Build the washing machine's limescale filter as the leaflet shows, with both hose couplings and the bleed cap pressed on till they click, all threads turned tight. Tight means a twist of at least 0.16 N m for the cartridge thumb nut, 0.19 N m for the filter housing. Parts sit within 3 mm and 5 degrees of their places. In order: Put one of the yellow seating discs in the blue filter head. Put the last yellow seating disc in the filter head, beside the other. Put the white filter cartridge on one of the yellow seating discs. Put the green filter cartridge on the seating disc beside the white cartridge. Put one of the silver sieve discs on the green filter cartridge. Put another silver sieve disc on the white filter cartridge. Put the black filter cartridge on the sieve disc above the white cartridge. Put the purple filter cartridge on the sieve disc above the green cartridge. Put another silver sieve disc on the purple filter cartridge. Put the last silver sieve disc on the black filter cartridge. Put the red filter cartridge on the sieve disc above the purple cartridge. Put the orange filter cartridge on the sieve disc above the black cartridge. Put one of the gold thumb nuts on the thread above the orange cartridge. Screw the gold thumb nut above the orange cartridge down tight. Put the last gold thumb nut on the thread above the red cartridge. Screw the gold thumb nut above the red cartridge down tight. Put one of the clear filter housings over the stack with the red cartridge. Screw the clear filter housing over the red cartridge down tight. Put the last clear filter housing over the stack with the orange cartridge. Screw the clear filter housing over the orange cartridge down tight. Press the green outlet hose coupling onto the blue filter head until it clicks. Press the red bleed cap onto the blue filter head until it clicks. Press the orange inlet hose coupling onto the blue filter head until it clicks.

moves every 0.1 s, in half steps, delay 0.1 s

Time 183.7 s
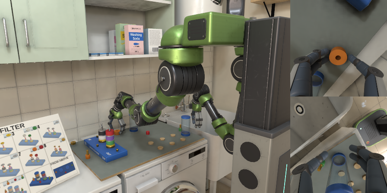C512 R582615576500600501513501401052t500465645i512534647m488534646e617616500 L454628585500600500411500545045t500531645i512469647m488469647e503575497

Lt500495500i500505500m500505500
L500498498t500495500i500505500m500505500
Lt500501500i500505500m500501500
Lt500499500i500501500m500501500
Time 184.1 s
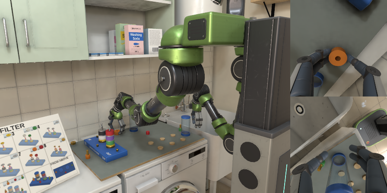C512 R582615576500600501513501401052t500465645i512534647m488534646e617616500 L454628585500600500411500545037t500528646i512474647m488473647e503575497

L500494498t500491497i500506498m500507498
L501486496t500482494i500511496m500513496
L497464485
L492442468t500485496i500511497
L485422442m500513496
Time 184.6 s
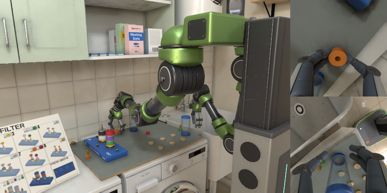C512 R582615576500600501513501401052t500465645i512534647m488534646e617616500 L454626584500600500411500545033t500525644i512475646m488474647e503576496

L477410420t500485496i500512497m500514496
L472402405t500484495i500513497m500515496
L469398396t500482494i500514496m500516496
L470396394t500480493i500516495m500518495
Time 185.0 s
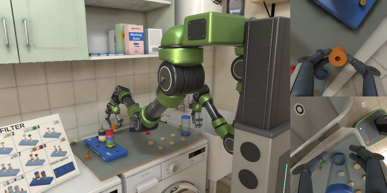C512 R582615576500600501513501401052t500465645i512534647m488534646e617616500 L450612573500600501411500545033t500525645i512475646m488474646e502583490

L470396392
L470398392
L470402392
L469420390
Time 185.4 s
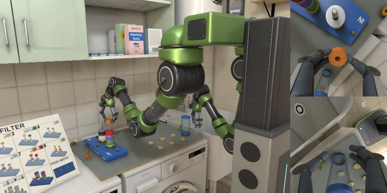C512 R582615576500600501513501401052t500465645i512534647m488534646e617616500 L445597558500600501411500545033t500525645i512476646m488474647e498586485

L469446390
L475480411
L483504440
L492514468
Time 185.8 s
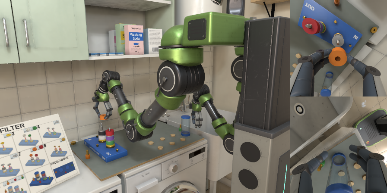C512 R582615575500600501513501401052t500465645i512534647m488534646e617616500 L440589543500600500411500545033t500525645i512476646m488474647e495589479

hold
hold
L501500496
hold
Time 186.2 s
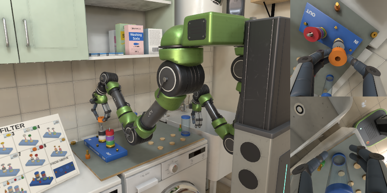C512 R582615576500600501513501401052t500465645i512534647m488534646e617616500 L440591540500600500411500545033t500525645i512476646m488474647e495590478

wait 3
L499506496500500498500
L497510495501500496500
L497510495
L497508495
